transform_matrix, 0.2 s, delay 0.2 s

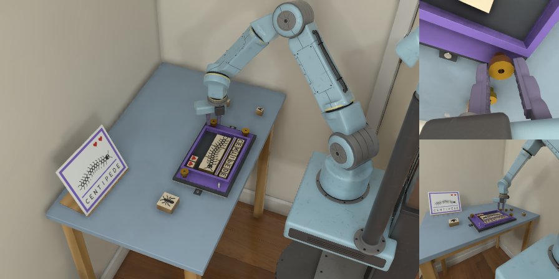R 531 -105 49, 0 0 -100, 82 57 0, 25. Base. Camera 34 1140 1331, 27 -64 -72, -92 -39 0
matrix: -0.572 0.821 -0.002 0.531 0.821 0.572 0.000 -0.105 0.001 -0.001 -1.000 0.049; gripper: 0.025
base: 0.000 0.000 0.000

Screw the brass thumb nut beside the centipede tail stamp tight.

matrix: 0.220 0.976 0.000 0.529 0.976 -0.220 0.002 -0.095 0.002 0.000 -1.000 0.048; gripper: 0.000
